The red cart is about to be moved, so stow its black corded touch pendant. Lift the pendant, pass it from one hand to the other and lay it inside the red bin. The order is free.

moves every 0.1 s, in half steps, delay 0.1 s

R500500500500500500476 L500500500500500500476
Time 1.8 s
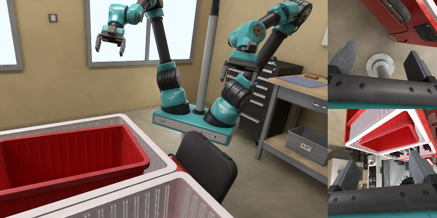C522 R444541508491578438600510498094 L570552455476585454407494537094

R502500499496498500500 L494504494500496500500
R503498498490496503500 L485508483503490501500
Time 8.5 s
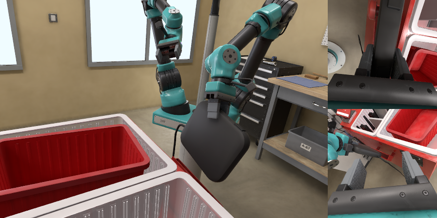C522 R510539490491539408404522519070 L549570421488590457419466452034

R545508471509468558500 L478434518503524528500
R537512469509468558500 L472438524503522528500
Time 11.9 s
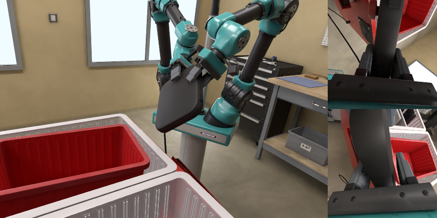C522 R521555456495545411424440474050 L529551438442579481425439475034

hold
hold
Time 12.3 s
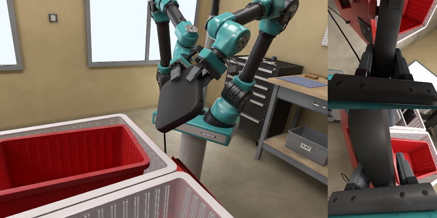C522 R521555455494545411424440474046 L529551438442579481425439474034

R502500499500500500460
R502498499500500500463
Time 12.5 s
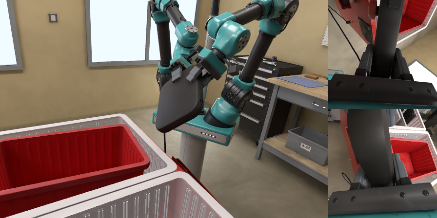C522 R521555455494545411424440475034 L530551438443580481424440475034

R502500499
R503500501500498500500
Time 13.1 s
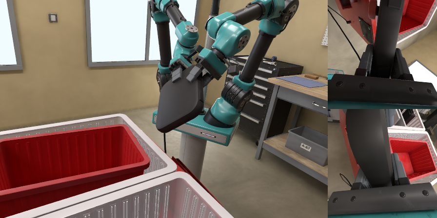C522 R521555455494545411424440475034 L530551438442580481425439475034

hold
R505494497505502501500 L499490498508504509500
R509488495511508503500 L499488494513508511500
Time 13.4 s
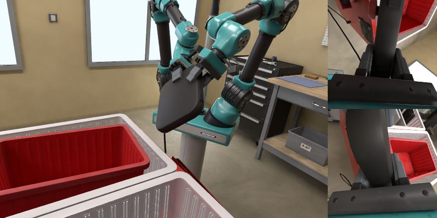C522 R521555455493546411424440475034 L530551438442580482425439475034

R510482489515512505500 L500486488519514512500
R513476487520516507500 L499482487523518514500
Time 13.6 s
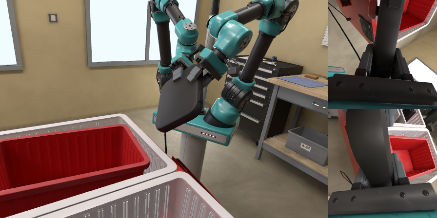C522 R522553455488550414424440475034 L530551437441580489424440475034

R514474485521516508500 L498482485524518516500
R514476485523516507500 L497484488525518515500
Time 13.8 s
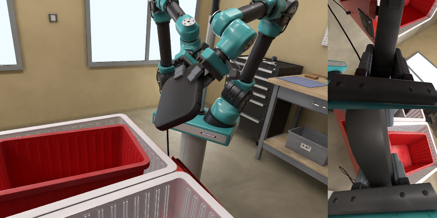C522 R523550454481557420424440475034 L530550435438578500424440475034

R515478482523516507500 L497486488526520517500
R515480482523516507500 L495486487524520516500
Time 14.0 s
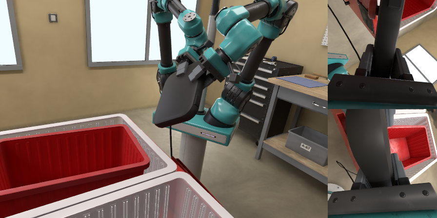C522 R524548452473564428424440475034 L530549433436576512424440474034

R511484484517512506500 L495488491520516514500
R509490488514508503500 L492498498513510506531
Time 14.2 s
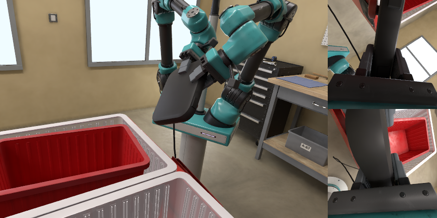C522 R525545451466568435424440476034 L530548432435572523424440475034

R508496493 L492498502508506505500
hold
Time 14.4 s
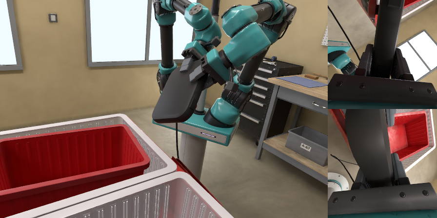C522 R526546450465572440423441475034 L529548431435571527424440475047

hold
hold
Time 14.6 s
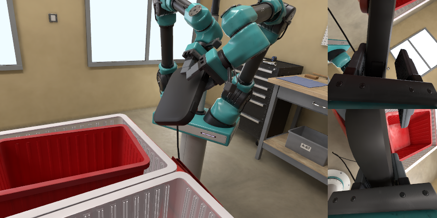C522 R527546450466573440423442473034 L529548431434570528425439475065

hold
L503500501500500500529
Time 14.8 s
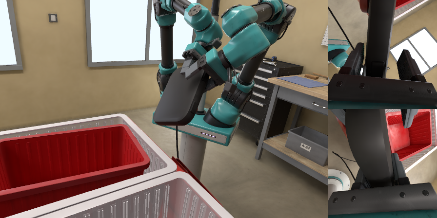C522 R526546449466573440423442473034 L529548431434570528425439475065

L509494495497498499500
L517486485495496499500
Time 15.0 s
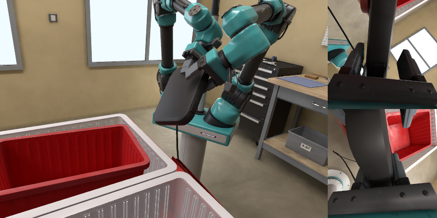C522 R526546449466572440423442473034 L529548431434570528425439475065

L532472472487492498500
R500490500497502502500 L548460460480490498500
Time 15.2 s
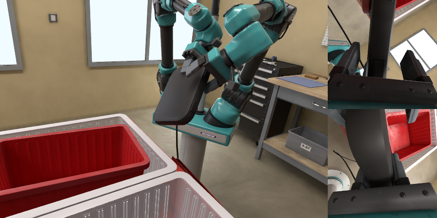C522 R526546450466572440423442473034 L531546430434571526425439475084

R496490500497508502500 L559454458475488497500
R488492496497514499500 L562460463474488495500
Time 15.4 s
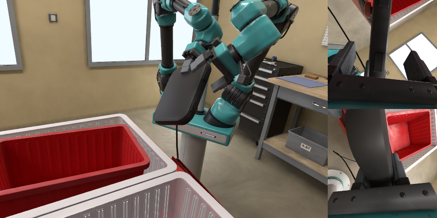C522 R526546449465573441423442474034 L538541424434573515426437477094

R479490492500526496500 L569466480474490492500
R467492487503540489500 L577474496477494488500
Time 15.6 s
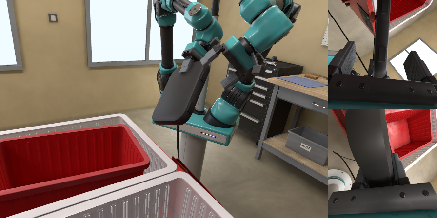C522 R525546449463574444420444479034 L545537421435576505425437480094

R461490486505550485500 L577482517480496486500
R455488483507556480500 L573492529485496486500
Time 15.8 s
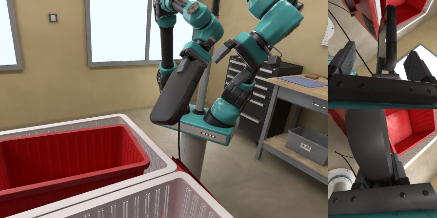C522 R521546447458579455414450492034 L553534421438579497423439484094

R455474480502556476500 L554496528492496491500
R452474475494554474500 L533500520497498495500
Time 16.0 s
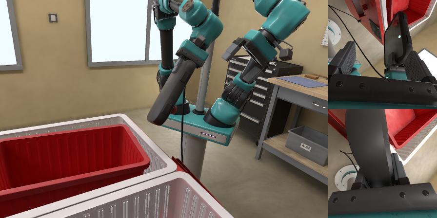C522 R516545446457585468410458509034 L561533424442581492420442486094

R449480472485552471500 L516500511498500497500
R447488469481552472500
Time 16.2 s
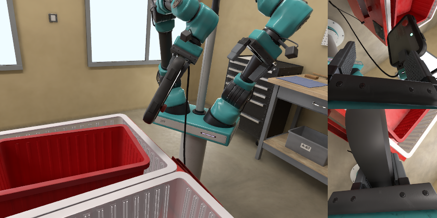C522 R511543443462589474409470530034 L564533426443582491419443486094

R445488470477552474500
R446490467473552474500
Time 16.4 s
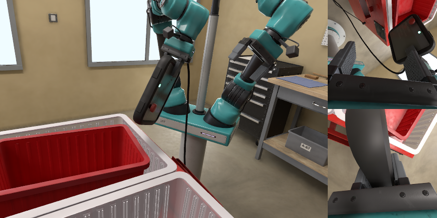C522 R505542439468591475414483549034 L564533426444582491419443486094

R446494467470550474500
R445496466469550475500
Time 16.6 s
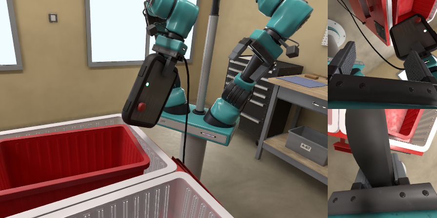C522 R499542435472592471425498566034 L564533426444582491419443486094

R443500467469550475500
R443502467468550477500
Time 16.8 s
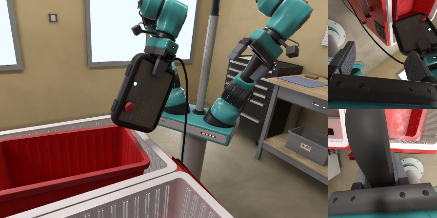C522 R493543431476591466439514578034 L564533426444582491419443486094

R444504468465552481500 L500500500
R446504467463552485500
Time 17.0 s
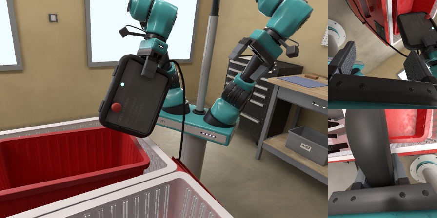C522 R486545427476588460457528586034 L564533426444582491419443486094

R447506469461550489500
R445510470464552494500
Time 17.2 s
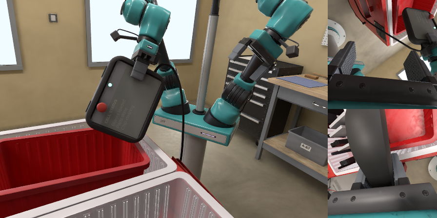C522 R480546424472584453477542588034 L564533426444582491419443486094

R446512472465554495500
R448514471464554498500
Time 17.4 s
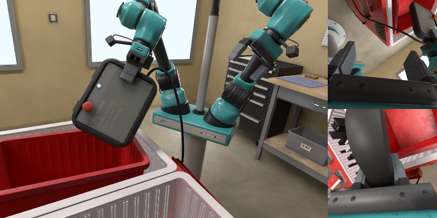C522 R473548420463578450496553585034 L564533426444582491419443486094

R448516475466556502500
R451520476468556501500
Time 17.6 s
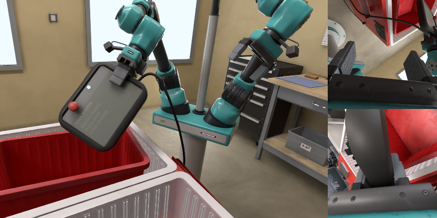C522 R467551417453572450514563577034 L564533426444582491419443486094

R448524475467556499500
R448524475465554495500
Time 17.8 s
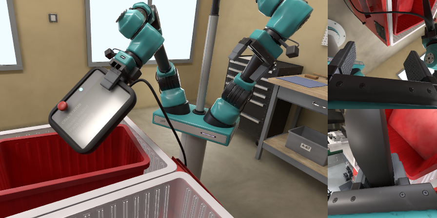C522 R461554414442568454531570565034 L564533426444582491419443486094

R453522477466548494500
R459516478468540493500
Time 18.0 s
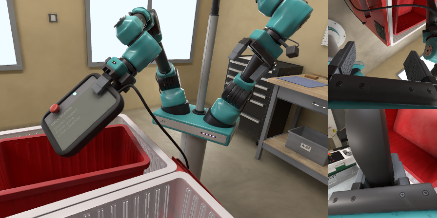C522 R456558412436565459545575549034 L564533426444582491419443486094

R472508484476526495500
R480498491481516500500
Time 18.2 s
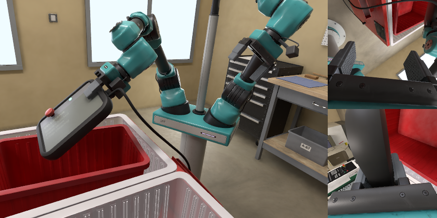C522 R451561409434564462554577535034 L564533426444582491419443486094

R493494497
R499492498492504507500
